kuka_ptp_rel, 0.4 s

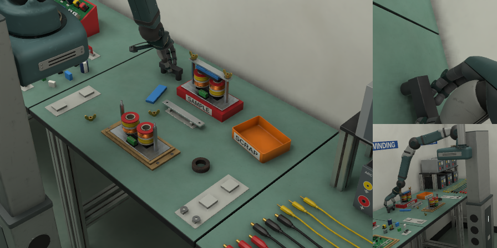R joints -23 92 67 -19 -24, 629 239 42, 17 -19 -97, 75 66 0, 31, tips 16 24 124, 23 70 126, 7 69 125. Torso joints 935. Base. Camera -419 -1095 1136, 50 60 -62, 76 -65 -1

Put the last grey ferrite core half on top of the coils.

PTP_REL {A1 -0.94, A2 0.60, A3 2.81, A4 -8.54, A5 -15.45}
GRIP(29.0)
SET_thumb({thumb_x -1.0, thumb_y 0.0, thumb_z 0.2})
SET_index({index_x 0.5, index_y -1.0, index_z -0.3})
